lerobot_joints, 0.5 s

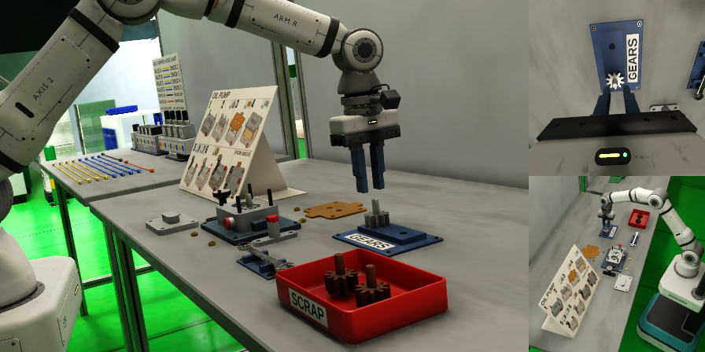R joints 0 41 76 0 63 -105, 696 2 90, -1 0 -100, -96 -26 1, 23. Torso joints 442. Camera 355 -971 301, 16 97 -17, 97 -18 -13
{"j1.pos": -0.2, "j2.pos": 40.9, "j3.pos": 76.3, "j4.pos": 0.0, "j5.pos": 63.2, "j6.pos": -105.0, "grip.pos": 21, "t1.pos": 441.5}

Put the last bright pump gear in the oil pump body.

{"j1.pos": 0.0, "j2.pos": 41.6, "j3.pos": 75.8, "j4.pos": -0.2, "j5.pos": 62.7, "j6.pos": -105.2, "grip.pos": 21, "t1.pos": 441.6}
